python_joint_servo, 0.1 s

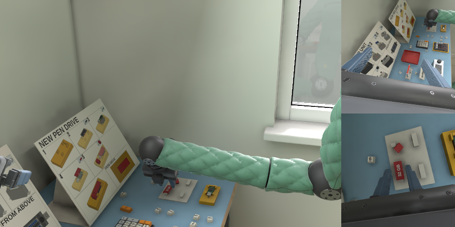R joints -2 24 8 98 -9 -100 -89, 574 -628 43, -10 -53 -84, -98 17 0, 33. L joints 33 24 -28 113 -107 73 -51, 747 6 441, 22 -84 -50, -93 -3 -35, 110. Torso joints 926. Camera 367 509 727, 15 -92 -35, -99 -15 -3
right.servo_j([-0.033, 0.418, 0.136, 1.708, -0.154, -1.748, -1.558])
right.gripper.move(0.033)
left.servo_j([0.577, 0.422, -0.484, 1.968, -1.872, 1.272, -0.893])
left.gripper.move(0.110)
torso.move(0.926)

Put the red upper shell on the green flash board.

right.servo_j([-0.032, 0.416, 0.139, 1.680, -0.155, -1.730, -1.545])
